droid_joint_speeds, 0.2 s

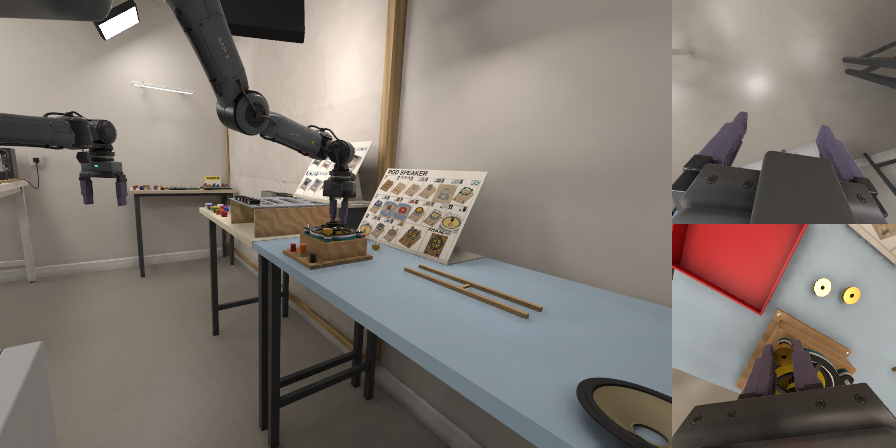R joints 32 8 39 55 70 -76 87, 442 -548 897, 0 0 -100, -25 -97 0, 24. L joints 0 1 -11 99 3 -99 8, 428 179 926, 0 0 -100, 0 -100 0, 94. Torso joints 606. Camera -510 -545 1055, 98 0 -18, 1 -100 4

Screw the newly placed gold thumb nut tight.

[0.37, -0.14, 0.66, -0.13, 0.30, 0.69, 1.37, 1.00, 0.00, 0.00, 0.00, 0.00, 0.00, 0.00, 0.00, 0.00, 0.000]
